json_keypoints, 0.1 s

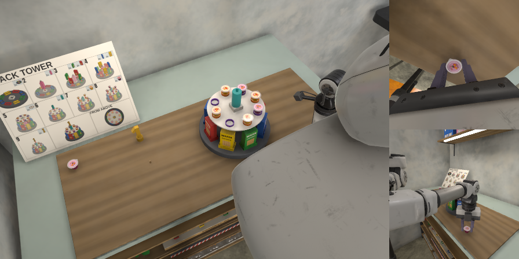R 496 -292 33, 0 0 -100, 71 -71 0, 35. Base. Camera 82 297 862, 58 -22 -78, -42 -91 -6
{"arm": {"points": [496.5, -292.0, 153.5, 477.1, -272.4, 33.6, 515.7, -311.1, 33.4]}, "base": [0.0, 0.0, 0.000]}

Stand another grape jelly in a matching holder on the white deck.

{"arm": {"points": [496.6, -291.6, 157.5, 478.0, -272.6, 37.6, 515.3, -310.1, 37.5]}}
